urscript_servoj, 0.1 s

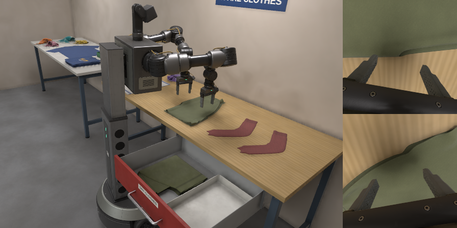R joints 99 21 -114 107 -67 2 73, 487 -158 260, 0 0 -100, -98 -21 0, 91. L joints 101 5 -112 114 -67 2 105, 419 51 278, 0 0 -100, -100 3 0, 88. Torso joints 771. Base. Camera -493 -1484 968, 42 79 -44, 89 -45 4
servoj([1.7232, 0.3599, -1.9975, 1.8722, -1.1770, 0.0275, 1.2758]) # right
rq_move(44) # right
servoj([1.7655, 0.0909, -1.9500, 1.9848, -1.1648, 0.0388, 1.8364]) # left
rq_move(51) # left
set_torso([0.771])
set_base([0.000, 0.000, 0.0000])

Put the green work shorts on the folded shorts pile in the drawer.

servoj([1.6942, 0.3503, -2.0046, 1.8581, -1.1661, 0.0015, 1.2721]) # right
servoj([1.7069, 0.0505, -1.9699, 1.8530, -1.1602, 0.0193, 1.8831]) # left
rq_move(45) # left
set_base([0.000, 0.000, -0.0003])
